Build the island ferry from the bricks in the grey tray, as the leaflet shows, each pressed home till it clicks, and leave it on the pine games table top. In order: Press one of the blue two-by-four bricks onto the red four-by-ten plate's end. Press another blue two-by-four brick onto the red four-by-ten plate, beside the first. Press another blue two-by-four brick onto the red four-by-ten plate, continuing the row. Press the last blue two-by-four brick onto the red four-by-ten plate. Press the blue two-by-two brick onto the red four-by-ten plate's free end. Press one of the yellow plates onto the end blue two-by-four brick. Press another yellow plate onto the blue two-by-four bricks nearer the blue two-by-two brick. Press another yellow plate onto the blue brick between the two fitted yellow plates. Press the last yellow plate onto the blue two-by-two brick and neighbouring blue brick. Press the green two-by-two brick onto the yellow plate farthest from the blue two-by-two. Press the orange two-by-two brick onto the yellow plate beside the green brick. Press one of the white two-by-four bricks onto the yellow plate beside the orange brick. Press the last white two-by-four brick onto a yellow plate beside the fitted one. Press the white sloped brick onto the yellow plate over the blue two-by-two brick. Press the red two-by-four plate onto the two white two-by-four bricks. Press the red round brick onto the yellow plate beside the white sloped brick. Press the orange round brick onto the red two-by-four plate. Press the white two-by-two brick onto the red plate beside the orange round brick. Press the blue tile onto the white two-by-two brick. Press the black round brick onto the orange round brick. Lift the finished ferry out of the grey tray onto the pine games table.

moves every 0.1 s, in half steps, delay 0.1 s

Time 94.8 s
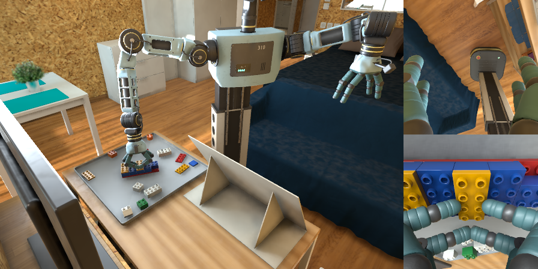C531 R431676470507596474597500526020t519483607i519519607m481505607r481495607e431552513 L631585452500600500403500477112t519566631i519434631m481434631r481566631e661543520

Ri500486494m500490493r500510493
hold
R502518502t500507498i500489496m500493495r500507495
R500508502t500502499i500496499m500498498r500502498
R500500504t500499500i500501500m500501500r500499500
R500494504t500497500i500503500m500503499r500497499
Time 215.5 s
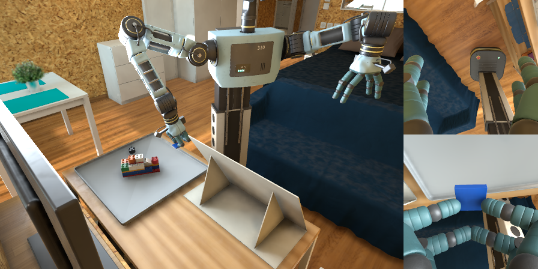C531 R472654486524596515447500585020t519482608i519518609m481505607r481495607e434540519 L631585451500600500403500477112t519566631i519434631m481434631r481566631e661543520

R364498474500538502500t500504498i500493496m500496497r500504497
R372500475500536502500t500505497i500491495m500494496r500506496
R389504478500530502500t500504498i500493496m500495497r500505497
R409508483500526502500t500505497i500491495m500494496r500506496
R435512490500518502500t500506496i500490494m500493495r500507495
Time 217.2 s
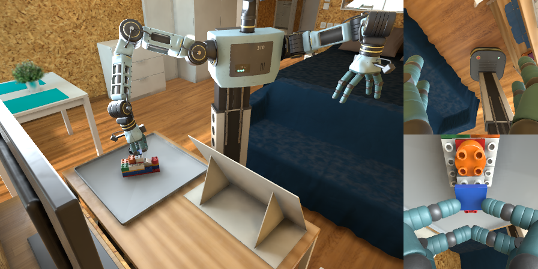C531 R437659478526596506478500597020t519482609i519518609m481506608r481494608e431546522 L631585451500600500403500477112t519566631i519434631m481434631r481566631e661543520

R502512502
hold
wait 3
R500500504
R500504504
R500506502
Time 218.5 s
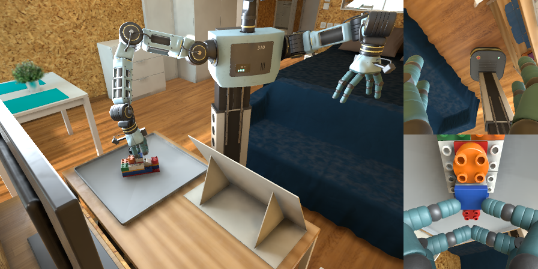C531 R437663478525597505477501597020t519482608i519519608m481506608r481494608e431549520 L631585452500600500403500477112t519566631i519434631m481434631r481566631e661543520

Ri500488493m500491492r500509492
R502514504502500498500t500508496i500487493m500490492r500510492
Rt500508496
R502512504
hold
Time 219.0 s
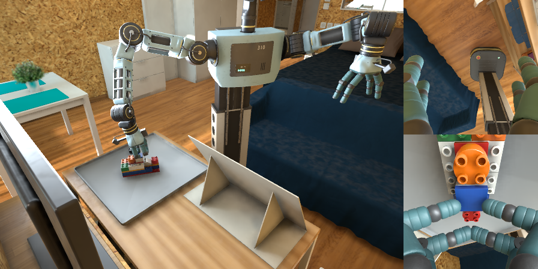C531 R437663478524597506477500597020t519483607i519519607m481505607r481495607e431549520 L631585452500600500403500477112t519566631i519434631m481434631r481566631e661543520

Rt500506497i500490495m500493494r500507494
R500506502t500502499i500496498m500497498r500503498
R500500502t500499500i500501500m500501500r500499500
R500496502t500497500i500503500m500503500r500497500
R500494502t500495501i500505502m500505500r500495500
R500490504t500494502i500507504m500515501r500485501
R502488504t500498501i500504502m500514501r500486501
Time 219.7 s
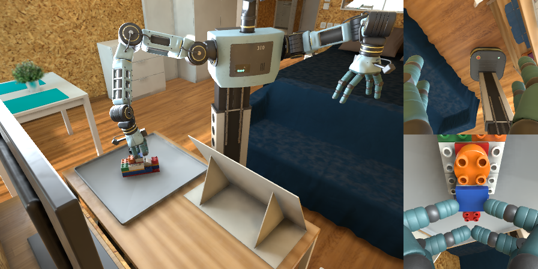C531 R437663478525597506477500597027t519479608i519522608m481510608r481490608e431548521 L630585451500600500403500477112t519566631i519434631m481434631r481566631e661543520

R502480504t500499501i500499500
R500470506500502500500i500498499m500505500r500495500
R491454519500510500500
R480444537500520500500e513454543
R466456566500538498500r500499500
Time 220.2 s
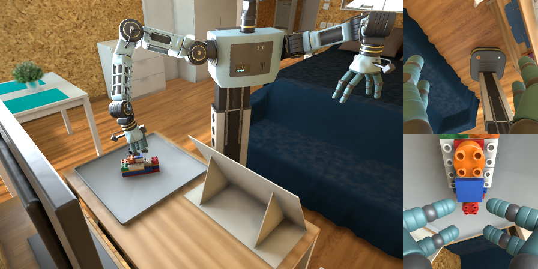C531 R436656479526597505480500598030t519477609i519523609m481522609r481478609e432542524 L631585451500600500403500477112t519566631i519434631m481434631r481566631e661543520

R453474591500552498500
R442492608500562498500
R436502612500564498500
R442524604500560500500
R449546589500552500500
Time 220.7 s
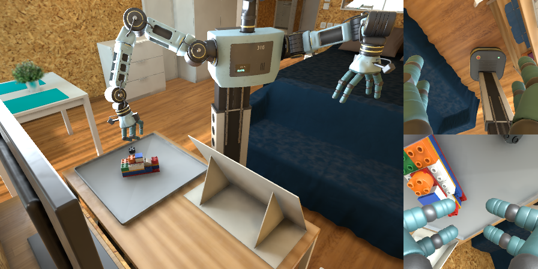C531 R424653499527596494521501598030t519477609i519523609m481523609r481477609e435537538 L631585452500600500403500477112t519566631i519434631m481434631r481566631e661543520

R464562566502538500500
R476566541502524500500
R487556523
R495540512500506502500
R498520508
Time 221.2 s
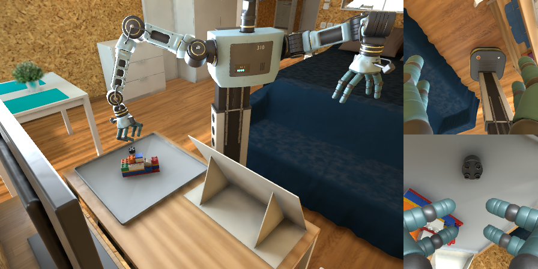C531 R418665510526596488542500591030t519477609i519523609m481523609r481477609e431545540 L630585451500600500403500477112t519566631i519434631m481434631r481566631e661543520

hold
hold
hold
hold
R502512500
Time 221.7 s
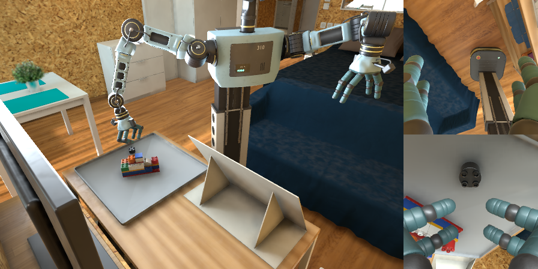C531 R418667510525596488543500590030t519477609i519523609m481523609r481477609e431546540 L631585451500600500403500477112t519566631i519434631m481434631r481566631e661543520

R502526500
R502546500
R500554502
R500550502
R500538502
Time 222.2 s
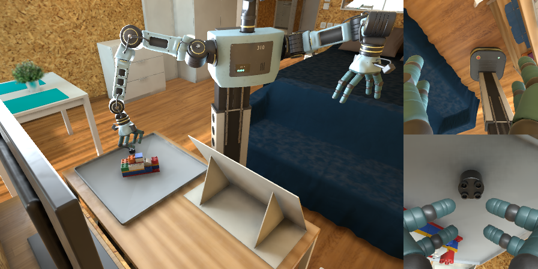C531 R418676510525596488543500590030t519477609i519523609m481523609r481477609e429553537 L631585451500600500403500477112t519566631i519434631m481434631r481566631e661543520

hold
R502508504
hold
hold
hold
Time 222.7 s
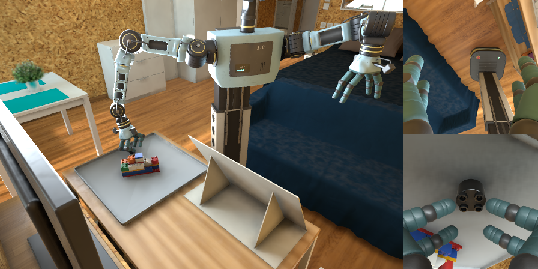C531 R418679510525596488543500590030t519477609i519523609m481523609r481477609e428556536 L631585451500600500403500477112t519566631i519434631m481434631r481566631e661543520

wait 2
Rt500505500i500495500m500495500r500505500
hold
Rt500505500i500495500m500495500r500505500
Rt500499500i500501500m500495500r500505500
Rt500499500i500501500m500495500r500505500
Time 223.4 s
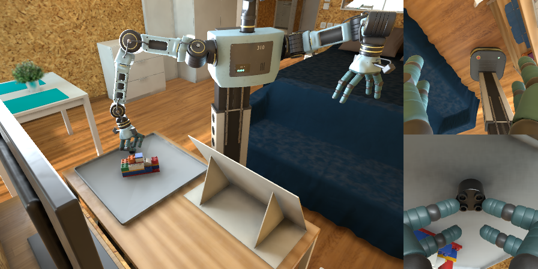C531 R418678510524596488543500590022t519481609i519520609m481516609r481483609e428555536 L631585451500600500403500477112t519566631i519434631m481434631r481566631e661543520

Rm500495500r500505500
Rm500495500r500505500
Rm500495500r500505500
Rm500495500r500505500
Rm500495500r500505500
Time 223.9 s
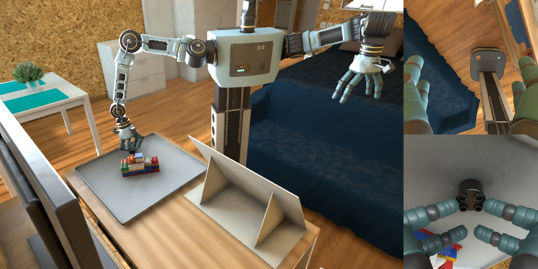C531 R418679510525596488543500590023t519480609i519520609m481510609r481490609e428556536 L631585451500600500403500477112t519566631i519434631m481434631r481566631e661543520

Rm500495500r500505500
Rm500498500r500503500
Rt500503499i500496498m500498498r500502498
Rm500498497r500502497
R500494502t500503499i500495498m500497497r500503497
R500482502t500503499i500495499m500496498r500504498
R500460502i500495498m500496497r500504497
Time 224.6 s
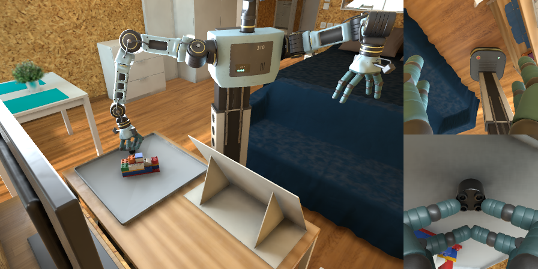C531 R418678510525596488543500590020t519482609i519518608m481506608r481494608e428555536 L631585451500600500403500477112t519566631i519434631m481434631r481566631e661543520

R502432502t500504498i500494497m500495497r500505497
R502404502
R502382500t500505497i500493496m500494496r500506496
R509384481500488498500i500492495
R519402453500472498500t500506497i500491495m500493495r500507495
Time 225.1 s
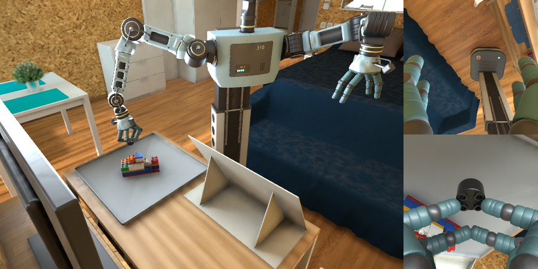C531 R418660510524596488543501590020t519482609i519518609m481506608r481494608e434539541 L631585451500600500403500477112t519566631i519434631m481434631r481566631e661543520

R529434420500454498500t500506496i500490494e513472475
R536464398500442498500t500507496m500492494r500508494e495500456
R538486390500438498500i500489493
R536496392500438498500i500488493m500491494r500509494
R533502406500444498500t500508495i500487492m500490493r500510493
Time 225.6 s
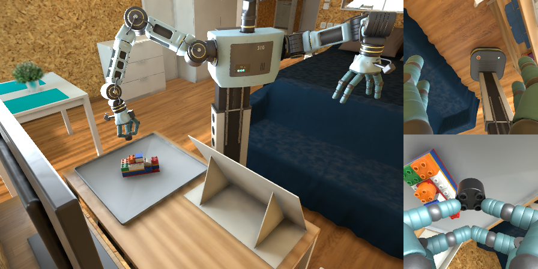C531 R424649491527596498508500600019t519482609i519518609m481505608r481494608e434538532 L631585451500600500403500477112t519566631i519434631m481434631r481566631e661543520

R528508422498454500500i500487491m500490492r500510492
R521512443498466500500t500509495
R514512463498478500500i500486491
R509508479498488500500t500506497i500490494m500493495r500507495
R506504492t500504498i500493496m500496497r500504497
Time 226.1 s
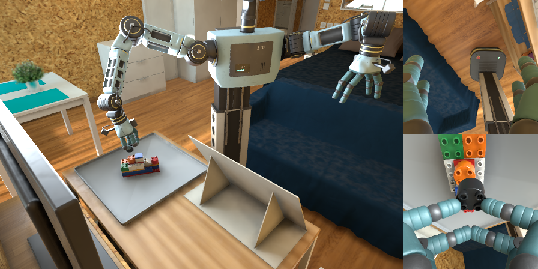C531 R429652477527596506479499598019t519482609i519518609m481505608r481495608e431544524 L631585451500600500403500477112t519566631i519434631m481434631r481566631e661543520

hold
hold
hold
R498508504500494500500
R496520504500488500500
R498528506
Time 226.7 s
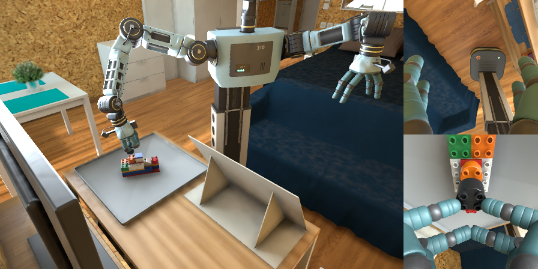C531 R429653476527596507476500597019t519482609i519518609m481506608r481494608e431546523 L631585451500600500403500477112t519566631i519434631m481434631r481566631e661543520

R502526504
R502516504
hold
R502502504
hold
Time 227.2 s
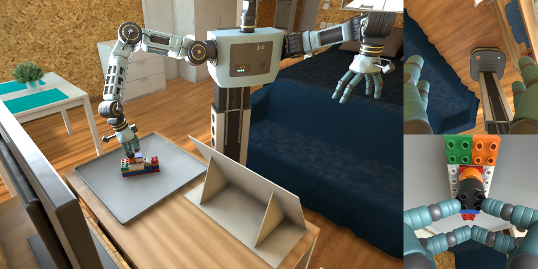C531 R429657477527596508472500596019t519482609i519518609m481506608r481494608e430548522 L631585451500600500403500477112t519566631i519434631m481434631r481566631e661543520

hold
hold
R502498500
hold
R502500502500498500500
R500502502
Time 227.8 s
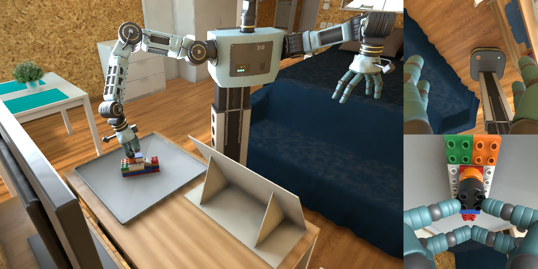C531 R429658476527596508472500596019t519482609i519518609m481506608r481494608e430549522 L631585451500600500403500477112t519566631i519434631m481434631r481566631e661543520

R500506502
R502510502
R502514504
R504518504i500492495m500494496r500506496
R502520504t500505497i500490494m500493495r500507495
